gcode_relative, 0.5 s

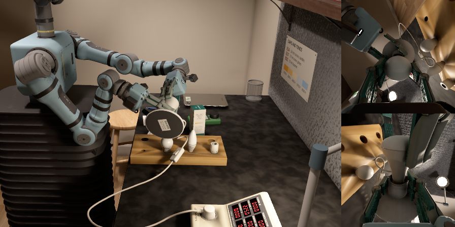R 479 -255 177, 84 -28 -46, 38 -30 88, 45. L 497 -184 198, -18 -94 -30, 43 21 -88, 60. Camera 495 -1289 646, 0 91 -40, 100 1 2

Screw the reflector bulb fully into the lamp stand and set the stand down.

T1 G91 G1 X0.0 Y0.0 Z0.0 A0.0 B0.0 C0.0 S30.1
T2 G91 G1 X-1.9 Y-2.9 Z-1.2 A0.0 B0.0 C0.0 S56.0
